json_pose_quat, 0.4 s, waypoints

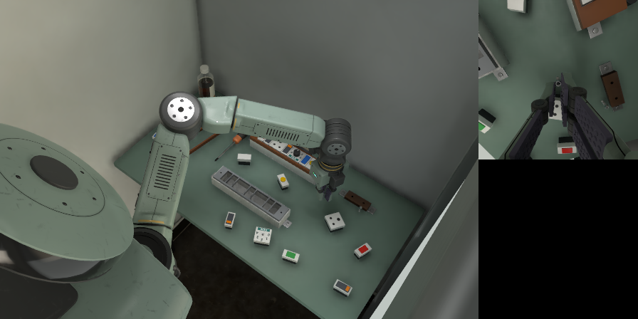R 745 -103 80, 1 0 -100, 92 -38 1, 7. Base. Camera 94 -374 1130, 45 40 -80, 65 -76 -1
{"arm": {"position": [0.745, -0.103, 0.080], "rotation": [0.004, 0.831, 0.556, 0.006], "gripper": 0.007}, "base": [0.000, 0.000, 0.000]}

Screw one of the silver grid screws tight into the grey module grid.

{"arm": {"position": [0.671, -0.059, 0.099], "rotation": [-0.001, 0.659, 0.752, -0.001], "gripper": 0.000}}
